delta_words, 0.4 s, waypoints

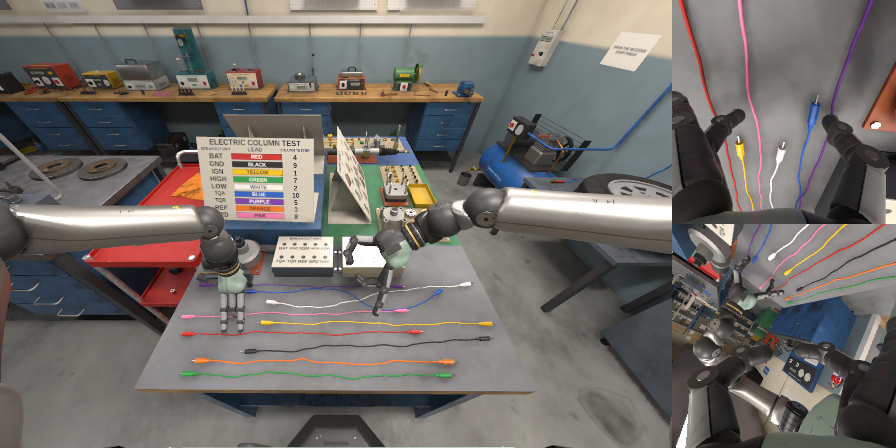R 36 448 303, -82 55 -17, 49 51 -71, 22, tips 0 -21 129, 23 102 129, 0 19 131, -23 102 129. L -287 658 342, 1 100 -6, 0 6 100, 87, tips 0 53 145, 23 -101 131, 0 -52 147, -23 -101 131. Base. Head 0 44. Camera 688, 0 70 72, 100 0 0

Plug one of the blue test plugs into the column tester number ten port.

R right 0t500500500i500500500m500501500r500500500 L down 11 open 1t500499500i500498498m500500500r500498498 B500500500 E499500
